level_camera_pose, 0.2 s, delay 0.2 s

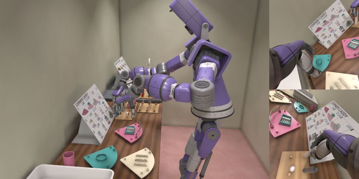R -129 665 1634, 1 100 0, -61 0 -79, 10, tips 15 33 124, 24 57 125, 6 60 126, -10 40 63. L -58 513 1112, 0 100 1, 93 0 -38, 70, tips 15 -4 124, 24 -89 125, 7 -89 125, -10 -40 66. Base. Camera 1566, 0 32 95, 100 1 0
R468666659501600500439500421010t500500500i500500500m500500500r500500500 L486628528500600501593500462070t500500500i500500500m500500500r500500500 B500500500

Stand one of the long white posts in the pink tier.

R469659656501600500439500421000t501510497i499495498m500494497r500500495 Lt500501500
